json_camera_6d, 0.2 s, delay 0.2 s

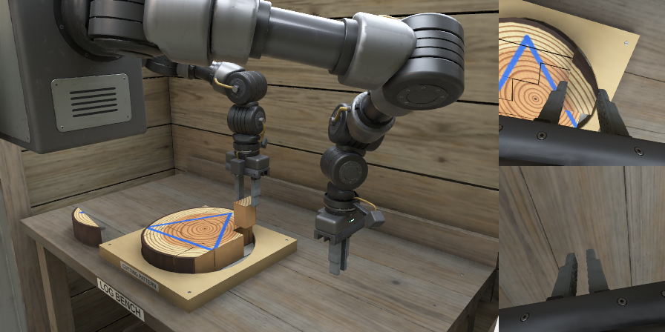R 179 201 874, 1 96 29, -69 22 -69, 14. L -5 85 1117, 1 96 29, 74 19 -64, 40. Base. Camera 556, -1 -96 -29
{"right": {"position": [0.179, 0.201, 0.874], "rotation": [0.725, 0.191, -0.662, -0.689, 0.218, -0.692], "gripper": 0.014}, "left": {"position": [-0.005, 0.085, 1.117], "rotation": [0.669, -0.222, 0.709, 0.743, 0.187, -0.642], "gripper": 0.040}, "base": [0.000, 0.000, 0.000]}

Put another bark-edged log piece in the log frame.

{"right": {"position": [0.178, 0.201, 0.874], "rotation": [0.724, 0.190, -0.663, -0.689, 0.217, -0.691], "gripper": 0.014}, "left": {"position": [0.001, 0.087, 1.111], "rotation": [0.689, -0.216, 0.692, 0.725, 0.185, -0.664], "gripper": 0.031}, "base": [0.000, 0.000, 0.000]}
